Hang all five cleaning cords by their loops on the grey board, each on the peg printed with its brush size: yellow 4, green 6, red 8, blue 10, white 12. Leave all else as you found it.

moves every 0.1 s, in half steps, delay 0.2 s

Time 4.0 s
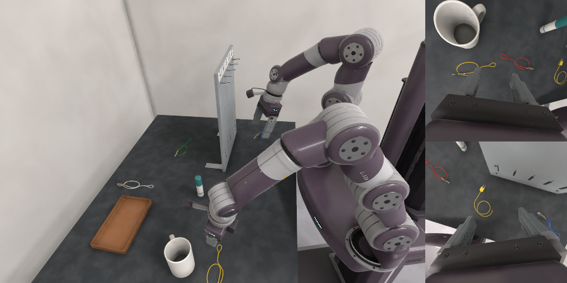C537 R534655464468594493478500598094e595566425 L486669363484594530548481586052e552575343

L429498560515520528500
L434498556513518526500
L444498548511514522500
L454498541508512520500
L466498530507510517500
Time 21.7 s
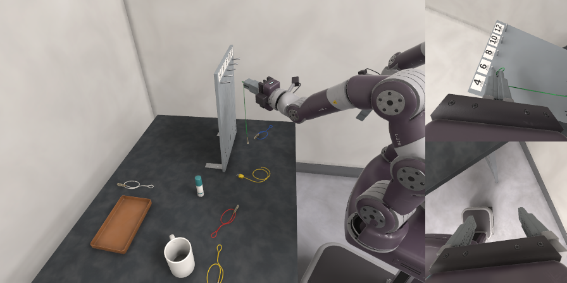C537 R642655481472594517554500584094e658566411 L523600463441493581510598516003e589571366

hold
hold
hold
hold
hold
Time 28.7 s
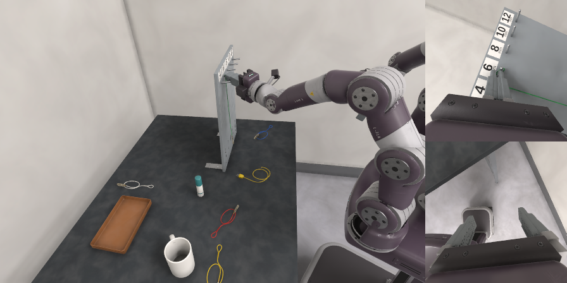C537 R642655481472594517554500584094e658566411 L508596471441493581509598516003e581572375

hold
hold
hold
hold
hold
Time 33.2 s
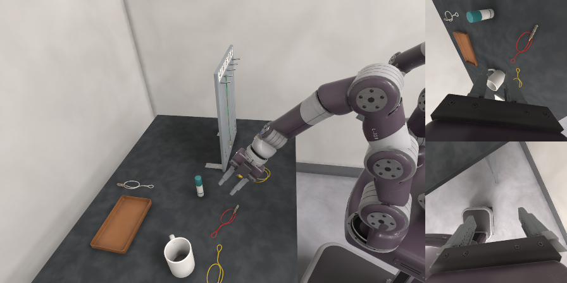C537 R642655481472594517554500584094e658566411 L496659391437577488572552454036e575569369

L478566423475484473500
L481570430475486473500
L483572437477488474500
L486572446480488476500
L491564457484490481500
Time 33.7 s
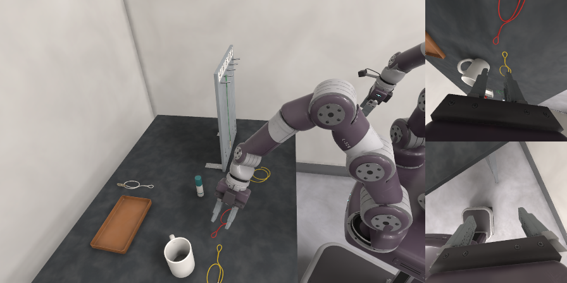C537 R642655481472594517554500584094e658566411 L489676370460584462587522456036e556578372

L495554469486492485500
L497534480491496491500
L498516489496498495500
L501504496
hold
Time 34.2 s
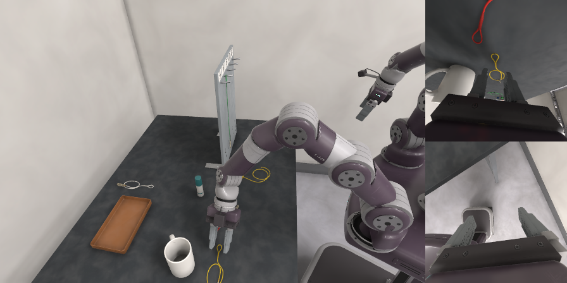C537 R642655481472594517554500584094e658566411 L487691360478582448593501462036e541591375

hold
hold
L500498500499500502484
L498502499499496502500
L498506499500490500500
L498508499500488500500
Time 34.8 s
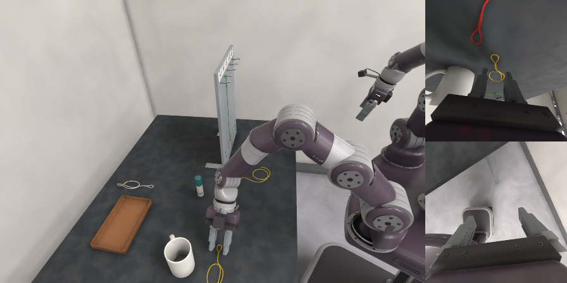C537 R642655481472594517554500584094e658566411 L486692360479582447593500462022e540592375

L498510499499488502500
L498510499499488502500
L498508499500490500500
L498504496500496500500
L500502493
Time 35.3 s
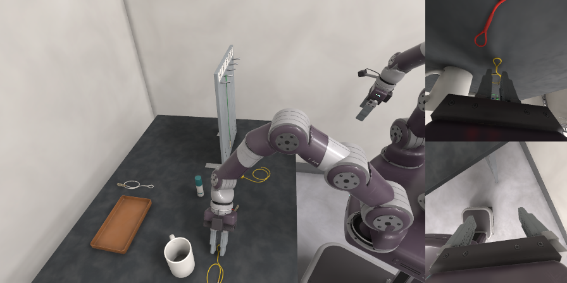C537 R642655481472594517554500584094e658566411 L486695359484582445596500472020e538595376

L500502493
L500502493
L499502494
L499502494
L497502493
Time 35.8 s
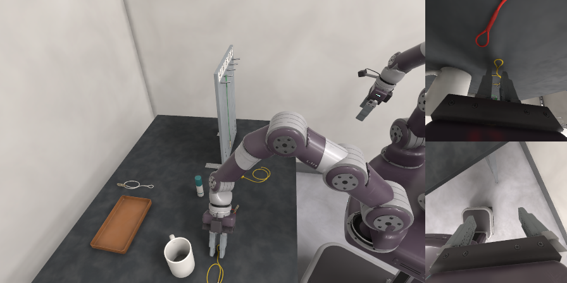C537 R642655481472594517554500584094e658566411 L485696358485582444597500474020e536596375

L499502492
L500502493
L501502496
L499502494
L501498498
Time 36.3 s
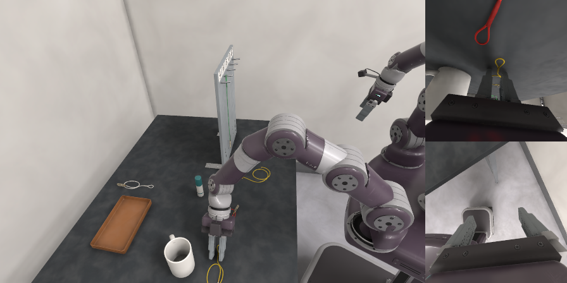C537 R642655481472594517554500584094e658566411 L484697356485582445596500474020e536597374

hold
L502498501
hold
hold
hold
L503498500500500500486
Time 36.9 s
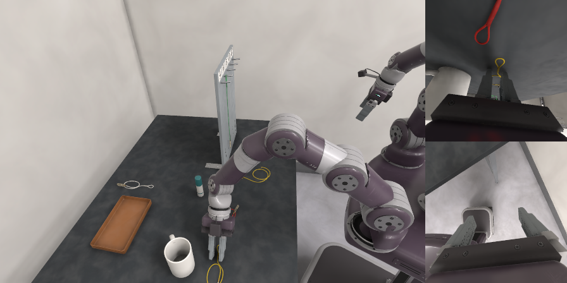C537 R642655481472594517554500584094e658566411 L484697356485582444596500474020e536597374

hold
hold
L500498500500500500497
hold
hold
L503498500500500500509
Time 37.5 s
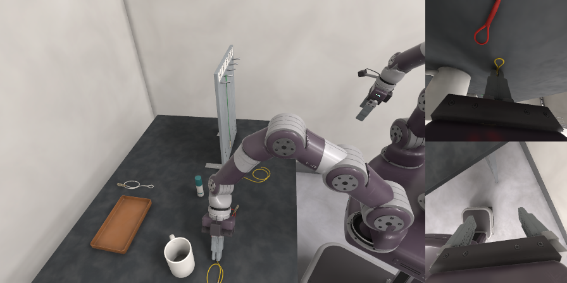C537 R642655481472594517554500584094e658566411 L484697356485582444596500474003e536597374

hold
hold
hold
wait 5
L503474500
L502448501
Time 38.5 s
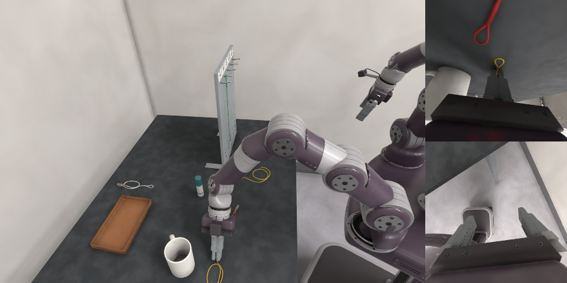C537 R642655481472594517554500584094e658566411 L484697356485582444596500474003e536597374

L502416501502498504500
L502396501504498508500
L499386502507496517500
L500384503512492525500
L499384504515490530500
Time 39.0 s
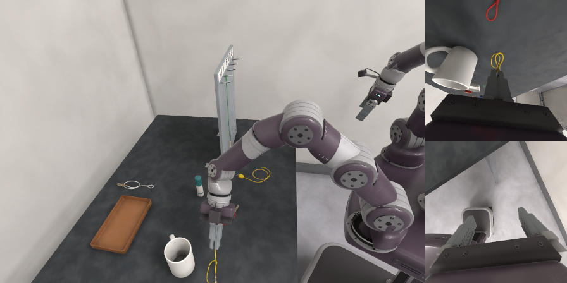C537 R642655481472594517554500584094e658566411 L484678357481582446596505474003e543588372

L500384507516490533500
L502384511516490533500
L505384518516492533500
L506386526517492532500
L507390535519492533500
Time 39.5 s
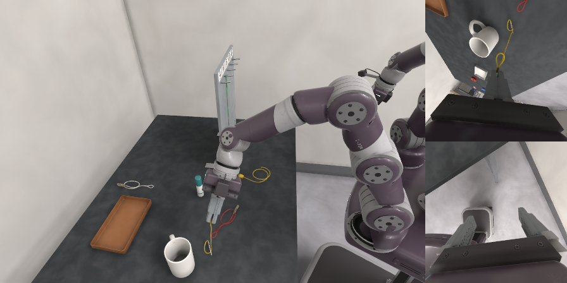C537 R642655481472594517554500584094e658566411 L484648359461581456592535485003e563572365

L513398548519492533500
L517404563519492533500
L522418577519494533500
L525432589518496530500
L530446597518496527500
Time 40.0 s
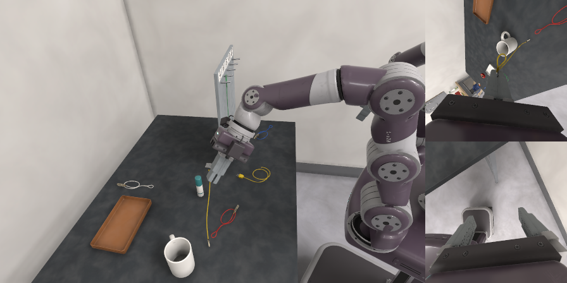C537 R642655481472594517554500584094e658566411 L487623369443574465580560498003e582566362

L531456602518496527500
L531464605516498526500
L533470606516498526500
L534474607516498526500
L534474607515498528500
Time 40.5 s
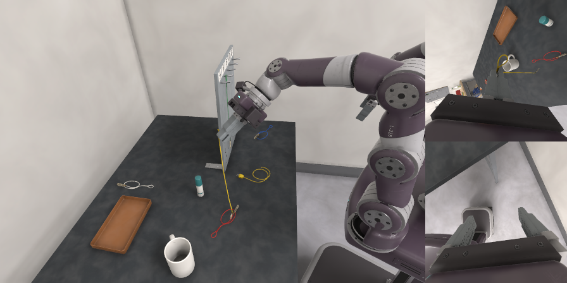C537 R642655481472594517554500584094e658566411 L496609395426562474562578512003e588565363

L534476607514498529500
L533478609514498529500
L533478609514498532500
L532480608513498534500
L529482601513498534500
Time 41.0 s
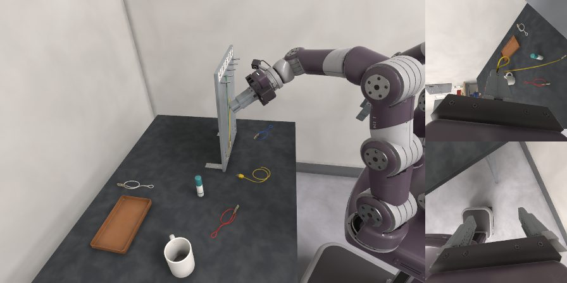C537 R642655481472594517554500584094e658566411 L507601425413544480538589526003e587567374

L524484591513500531500
L520488580510502527500
L516490568507502525500
L512490555507500522500
L509492543506500516500
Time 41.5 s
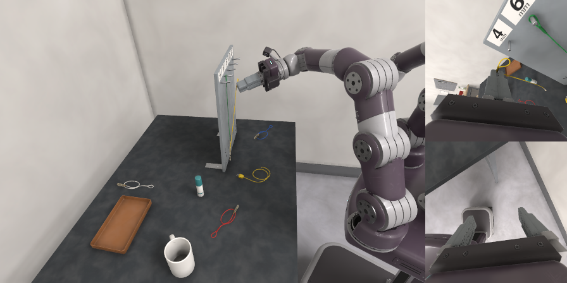C537 R642655481472594517554500584094e658566411 L514597447405524482516592537003e587574392

L505496528503502510500
L501498516501502506500
hold
hold
hold
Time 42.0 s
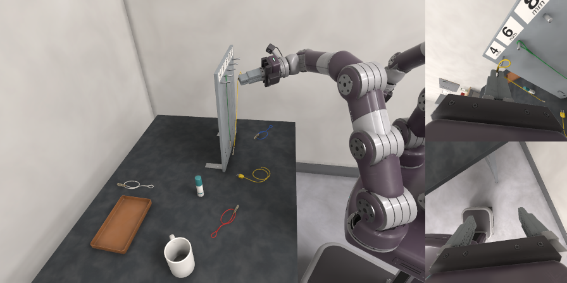C537 R642655481472594517554500584094e658566411 L516595458402513483505591541003e587579401

hold
hold
L499500494
hold
hold
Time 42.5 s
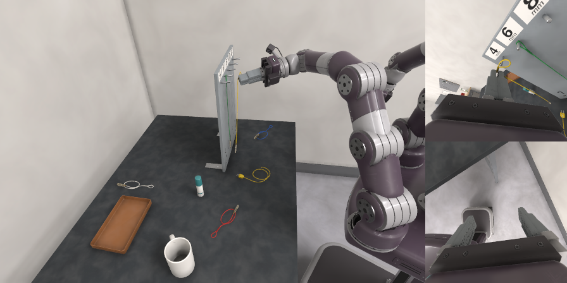C537 R642655481472594517554500584094e658566411 L516596458402513483505591541003e587579401

hold
hold
hold
hold
hold
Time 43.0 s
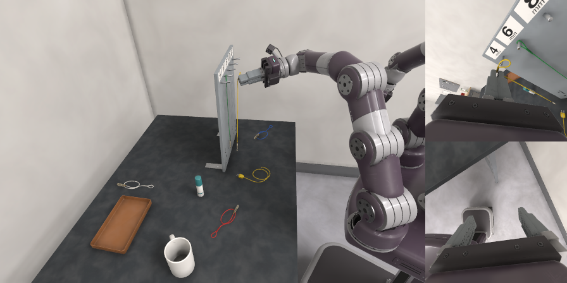C537 R642655481472594517554500584094e658566411 L516596457402513483505591541003e587579401

hold
hold
hold
hold
hold
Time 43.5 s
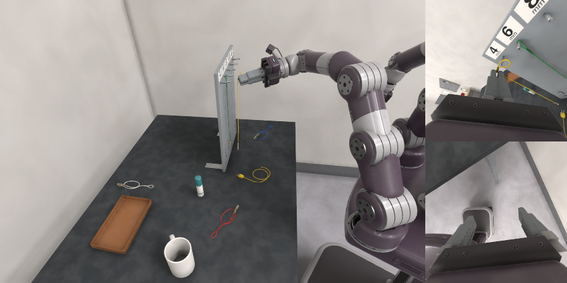C537 R642655481472594517554500584094e658566411 L516596457402513483505591541003e587579401

hold
hold
hold
hold
hold
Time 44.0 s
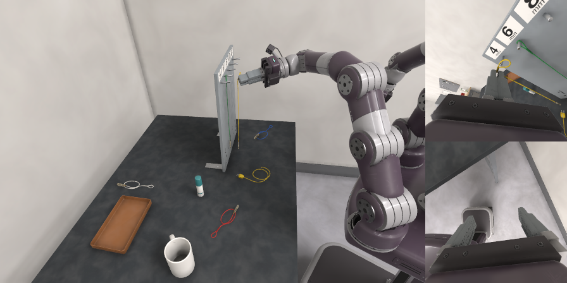C537 R642655481472594517554500584094e658566411 L516596457402513483505591541003e587579401

hold
hold
hold
hold
hold
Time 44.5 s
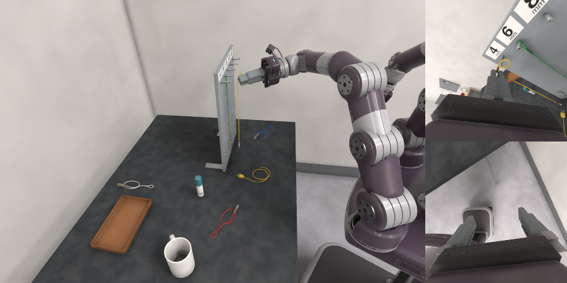C537 R642655481472594517554500584094e658566411 L516596457402513483505591541003e587579401

hold
hold
hold
hold
L498500496
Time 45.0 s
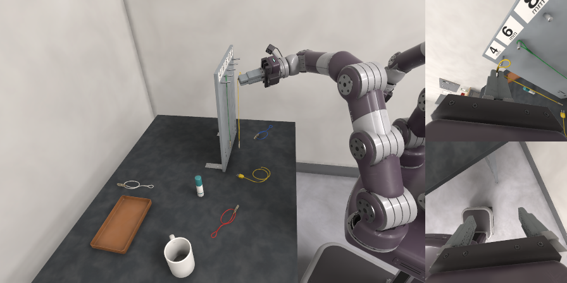C537 R642655481472594517554500584094e658566411 L516596457402513483505591541003e587579401

L489504485
L478506472
L467508464
L460512467
L468510480
L477506494
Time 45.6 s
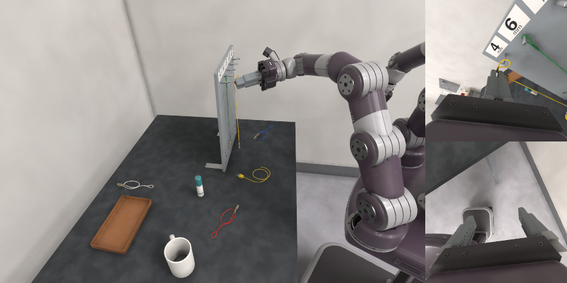C537 R642655481472594517554501584094e658566411 L513597454402513484505591540003e586577397

L483504500
L484504501
L482504502
L478502504
L478500504
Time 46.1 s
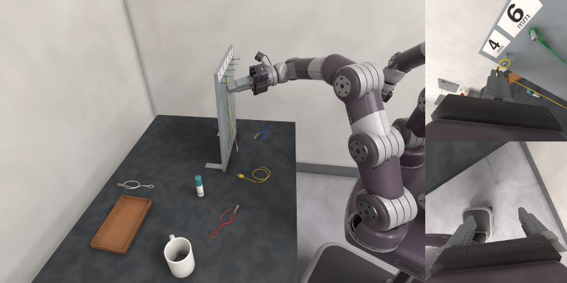C537 R642655481472594517554500584094e658566411 L505599451402513483505591540003e583578397

L483500503
hold
L498498499502500501500
hold
hold
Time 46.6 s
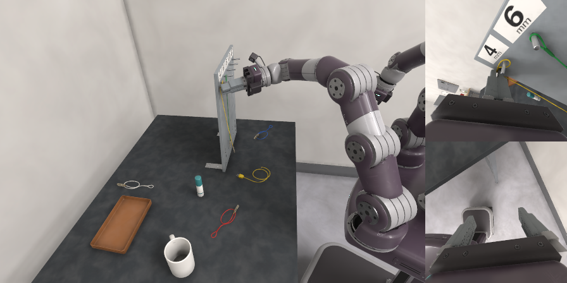C537 R642655481472594517554500584094e658566411 L500600453402513483505591540003e580579399

hold
hold
hold
hold
hold
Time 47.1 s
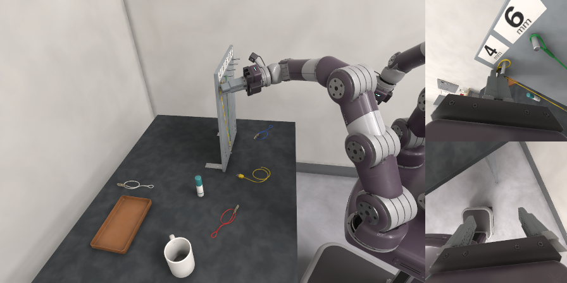C537 R642655481472594517554500584094e658566411 L500600453402513483505591541003e580579399

hold
hold
hold
hold
hold
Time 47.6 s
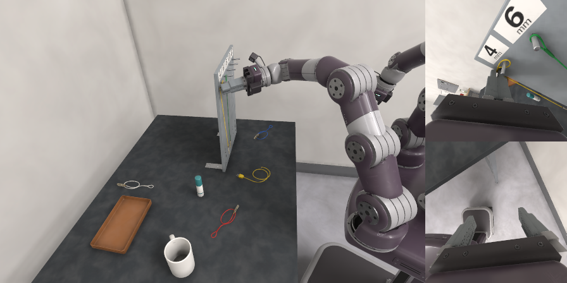C537 R642655481472594517554500584094e658566411 L500600453402513483505591541003e580579399

hold
hold
hold
hold
hold
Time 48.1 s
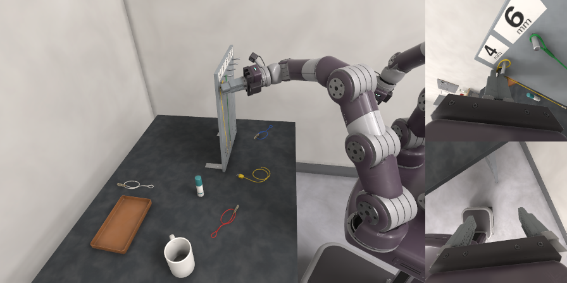C537 R642655481472594517554500584094e658566411 L500600453402513483505591541003e580579399

hold
hold
hold
hold
hold
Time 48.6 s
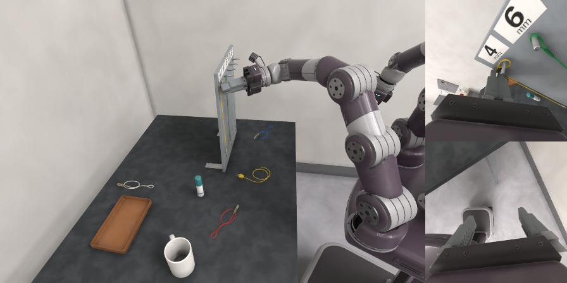C537 R642655481472594517554500584094e658566411 L500600453402513483505591541003e580579399

hold
hold
hold
L501498496500500500511
hold
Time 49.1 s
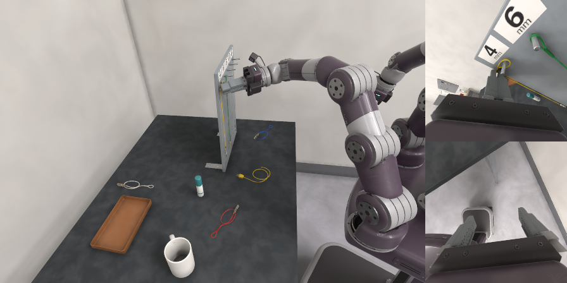C537 R642655481472594517554500584094e658566411 L500600453402513483505591541003e580579399

hold
hold
L501502498
L503512500
L505524503
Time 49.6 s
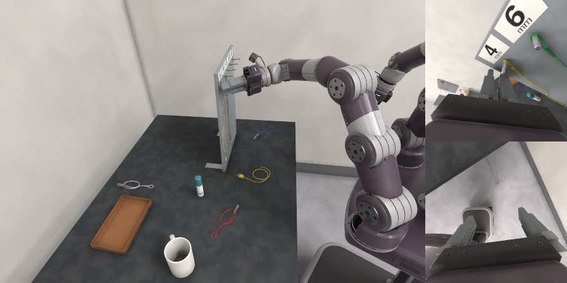C537 R642655481472594517554500584094e658566411 L500600453402513483505591541014e580579399

L508536510
L517540517
L539530518
L559516510
L562512488507494497500
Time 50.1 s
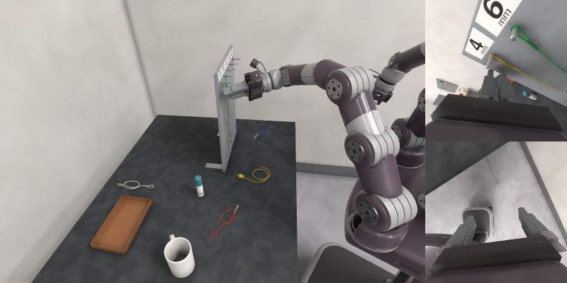C537 R642655481472594517554500584094e658566411 L502606454402513483505591541014e580582402

L550520464515488493500
L521536446522482489500
L494550435526478487522
L482556431529476486500
L481558430528476488500
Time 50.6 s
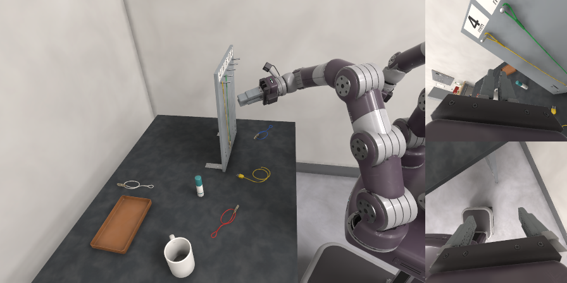C537 R642655481472594517554501584094e658566411 L514613451404518479505587549014e585580400

L481558430530476489500
L481560430529476491500
L480558432529474491500
L480558432527474492500
L477558432529474494500
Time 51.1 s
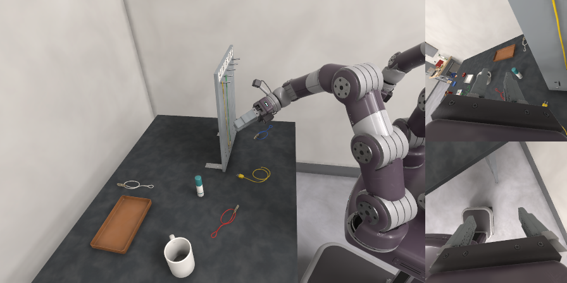C537 R642655481472594517554501584094e658566411 L509629433412535467501570571036e581578395

L476558434528474495500
L475556436528474495500
L475556436528474495500e471498489
Re500500500 L475556436527474497500e468498490
L475558436526472498500
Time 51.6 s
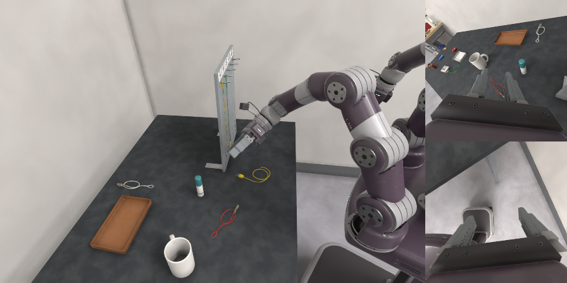C537 R642655481472594517554501584094e658566411 L502645416424550459486550585036e575578391

L473560437526472498500
L474560440526472498500
L475564441526472498500
L475566441526474498500
L478570445526474501500
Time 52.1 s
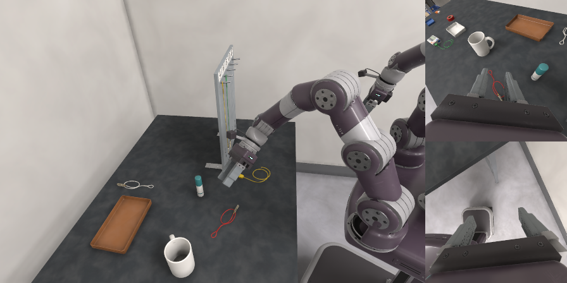C537 R642655481472594517554500584094e658566411 L494661400436562454465530589036e566579389

L480572449526474501500
L482572456525474503500
L487570464521476505500
L491562471517480504500
L493552478512484504500
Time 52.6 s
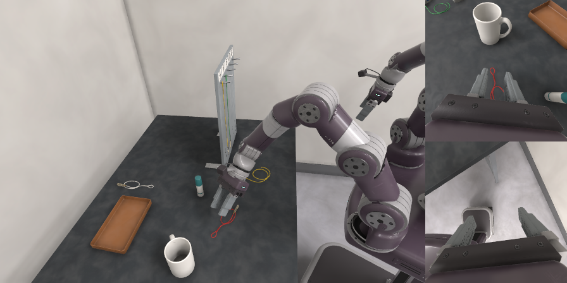C537 R642655481472594517554500584094e658566411 L487680386447573456444510582036e554585386

L496532488507490505500
L499514494503496502500
hold
hold
hold
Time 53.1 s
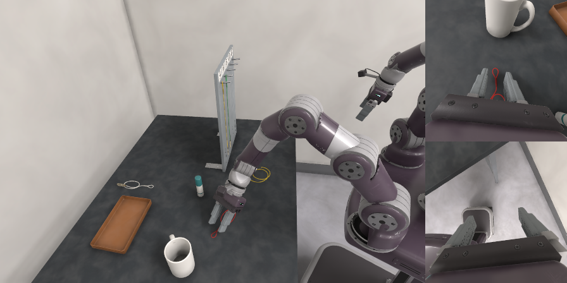C537 R642655481472594517554500584094e658566411 L485692381451575456434500575036e547591385

hold
hold
L502498501
hold
L502498501
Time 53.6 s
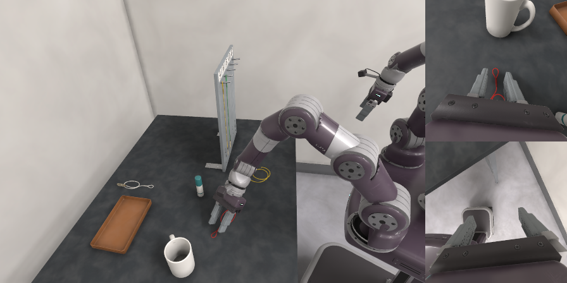C537 R642655481472594517554500584094e658566411 L485692381451576457434500575036e547591385

hold
hold
hold
L502500501500496500484
L502504501500492500500
L502506504500490500500
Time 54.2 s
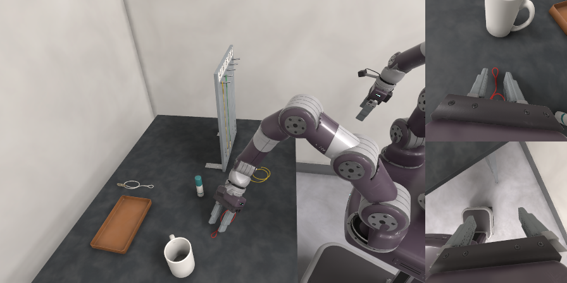C537 R642655481472594517554500584094e658566411 L485692382451576457434500575036e547591386

L502508504500488500500
L502508504499488502500
L502508504499488502500
L503508502
L502508501
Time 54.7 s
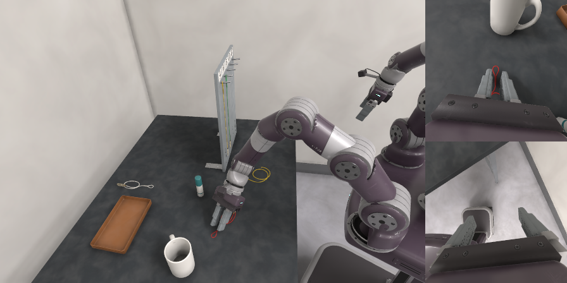C537 R642655481472594517554500584094e658566411 L486694383455575452427500569020e545594388

L500508500
L500508497
L500508497
L500508500
L501498498
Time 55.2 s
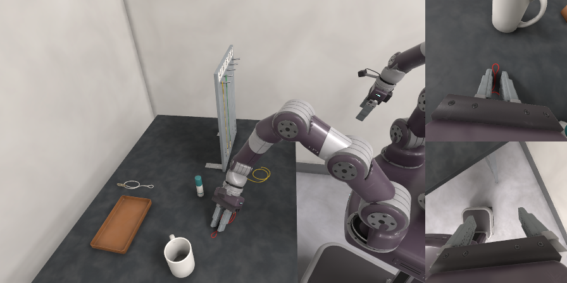C537 R642655481472594517554500584094e658566411 L486696383456575450425500566020e544597389

hold
L500498500
hold
hold
hold
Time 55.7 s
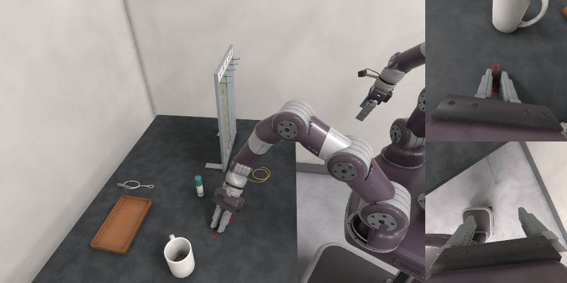C537 R642655481472594517554500584094e658566411 L485697383456575450425500566020e544597389

L503498500500500500486
hold
hold
L501500498500500500497
hold
hold
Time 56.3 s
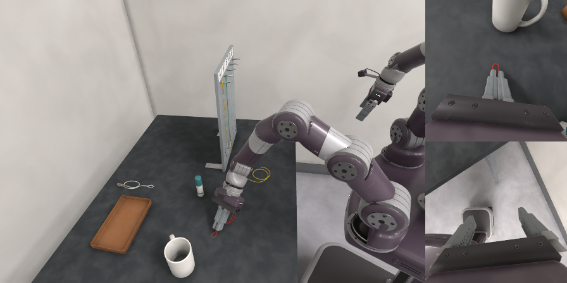C537 R642655481472594517554500584094e658566411 L486697383456575450425500566004e544597389

L500498500500500500509
hold
hold
hold
hold
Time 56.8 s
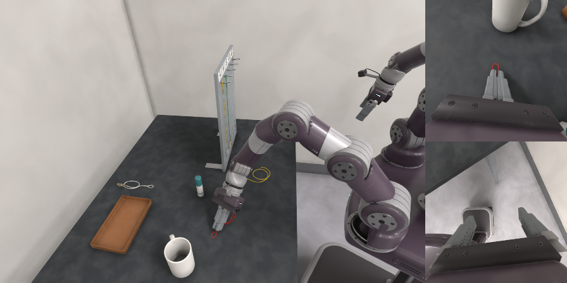C537 R642655481472594517554500584094e658566411 L485697383456575450425500566003e544597389

L504476501
L507450505
L510422510498506499500
L512408514494512501500
L511420515489522502500
